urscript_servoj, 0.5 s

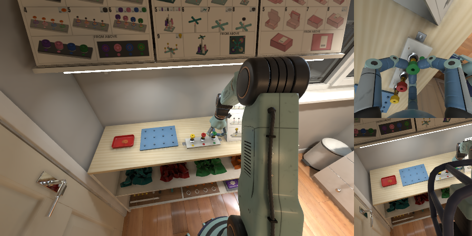R joints 31 28 103 6 43 168, 416 -255 64, 1 0 -100, -92 39 -1, 22, tips 0 -19 132, 16 9 132, -17 9 132. Torso joints 288. Base. Head -25 42. Camera 48 175 666, 67 -31 -67, -42 -91 0
servoj([0.5398, 0.4917, 1.7936, 0.0976, 0.7473, 2.9353])
rq_move(216)
set_thumb([0.000, -0.019, 0.132])
set_index([0.016, 0.009, 0.132])
set_middle([-0.017, 0.009, 0.132])
set_torso([0.288])
set_base([0.000, 0.000, 0.0000])
set_head([-0.4349, 0.7320])

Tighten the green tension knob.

servoj([0.5397, 0.4915, 1.7917, 0.0961, 0.7502, 2.9321])
rq_move(199)
set_thumb([0.000, -0.024, 0.132])
set_index([0.020, 0.012, 0.132])
set_middle([-0.021, 0.011, 0.132])
set_base([0.000, 0.000, -0.0001])
